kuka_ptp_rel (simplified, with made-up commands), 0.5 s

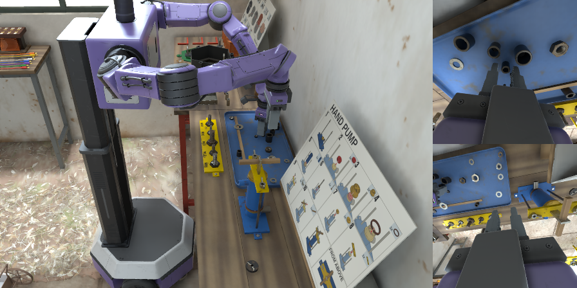R joints 119 49 63 97 -42 -100 68, 526 -243 272, 0 0 -100, 9 -100 0, 24. L joints 97 4 44 69 -46 -61 44, 547 46 31, 0 0 -100, -42 -91 0, 28. Torso joints 808. Base. Camera 339 -1198 931, 1 79 -62, 100 0 2

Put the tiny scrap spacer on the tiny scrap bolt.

L: PTP_REL {A1 0.02, A2 0.17, A3 -0.02, A4 0.20, A5 -0.28, A6 0.59, A7 -0.11}
L: GRIP(0.1)
